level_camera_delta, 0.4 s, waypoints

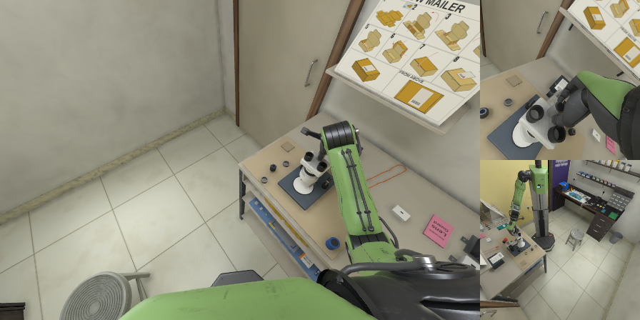R 304 563 427, 1 100 1, 62 -1 79, 17, tips 13 25 125, 17 69 125, 7 44 70, -10 41 62. Base. Camera 822, 0 82 58, 100 0 0

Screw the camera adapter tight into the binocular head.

R500500500500500500486t487511500i513489499m500500499r500500500 B500500500
